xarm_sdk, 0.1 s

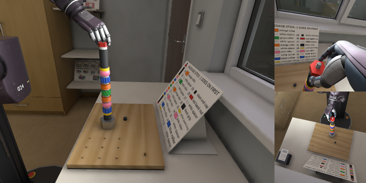R 434 -34 388, 30 30 -91, 71 -70 0, 26, tips 12 12 104, 13 66 105, 6 36 62, -8 33 53, -18 33 47. Base. Camera 450 -653 472, 17 90 -41, 98 -17 2
arm.set_servo_cartesian([433.9, -34.1, 387.7, -180.0, -25.0, 45.2])
arm.set_gripper_position(275)
arm.move_thumb(12.4, 12.3, 104.0)
arm.move_index(12.6, 66.1, 105.3)
arm.move_middle(5.7, 36.0, 61.6)
arm.move_ring(-7.8, 33.3, 52.7)
arm.move_little(-18.2, 33.2, 47.1)
base.move(0.0, 0.0, 0.0)

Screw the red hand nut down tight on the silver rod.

arm.set_servo_cartesian([434.6, -35.0, 387.7, -179.9, -24.8, 65.8])
arm.set_gripper_position(279)
arm.move_thumb(12.3, 11.6, 104.0)
arm.move_index(12.6, 66.5, 105.3)
arm.move_middle(5.7, 36.0, 61.8)
arm.move_ring(-8.8, 33.3, 55.5)
arm.move_little(-18.2, 33.2, 49.9)
